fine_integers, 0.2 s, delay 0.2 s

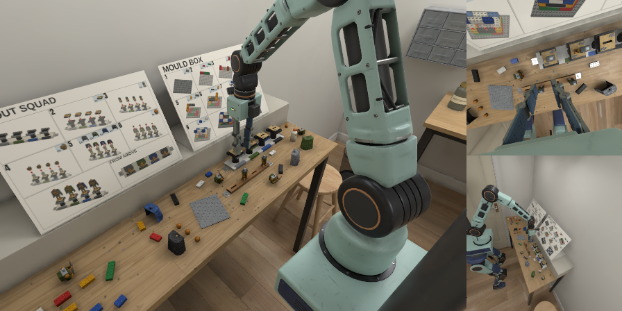R 484 -87 134, 1 1 -100, 10 -100 -1, 36. Base. Camera -35 394 635, 60 -51 -61, -64 -77 1
48410,-8714,13383,-31325,-1508,-85,3603,0,0,0

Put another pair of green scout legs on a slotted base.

44690,-7156,10587,-31303,-1517,15,3603,-4,3,0
